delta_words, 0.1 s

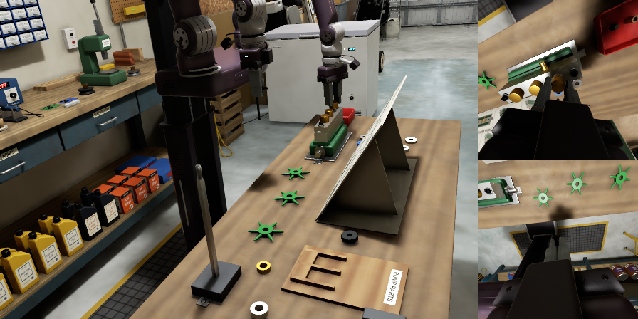R 18 307 1142, 0 100 0, -38 0 -92, 5. L 276 437 1399, 0 100 0, 86 0 51, 28. Base. Camera 1385, -4 40 91, 99 11 0

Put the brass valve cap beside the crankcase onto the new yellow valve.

R right 0 close 5 L down 7 tipaway 0 close 28 B500500500
